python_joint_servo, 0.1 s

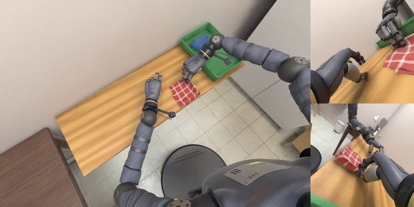R joints 73 24 -89 57 139 -71 -94, 555 -40 24, -12 31 -94, -33 88 33, 0, tips 17 36 124, 25 51 125, 9 52 126, -10 43 56, -22 42 50. L joints 12 32 -32 106 -2 -17 36, 588 108 30, 65 -33 -68, -61 30 -73, 30, tips 15 -24 124, 23 -69 125, 7 -70 125, -10 -40 66, -21 -39 60. Torso joints 638. Base. Camera 228 238 751, 33 -10 -94, -32 -95 -1
right.servo_j([1.275, 0.419, -1.555, 1.001, 2.420, -1.243, -1.639])
right.gripper.move(0.000)
right.move_thumb(0.017, 0.036, 0.124)
right.move_index(0.025, 0.051, 0.125)
right.move_middle(0.009, 0.052, 0.126)
right.move_ring(-0.010, 0.043, 0.056)
right.move_little(-0.022, 0.042, 0.050)
left.servo_j([0.212, 0.555, -0.567, 1.849, -0.038, -0.292, 0.624])
left.gripper.move(0.030)
left.move_thumb(0.015, -0.024, 0.124)
left.move_index(0.023, -0.069, 0.125)
left.move_middle(0.007, -0.070, 0.125)
left.move_ring(-0.010, -0.040, 0.066)
left.move_little(-0.021, -0.039, 0.060)
torso.move(0.638)
base.move(0.000, 0.000, 0.000)

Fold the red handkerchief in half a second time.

right.servo_j([1.269, 0.389, -1.543, 0.924, 2.431, -1.322, -1.698])
right.move_thumb(0.019, 0.065, 0.111)
right.move_index(0.020, 0.038, 0.119)
right.move_middle(0.005, 0.038, 0.117)
right.move_little(-0.021, 0.041, 0.051)
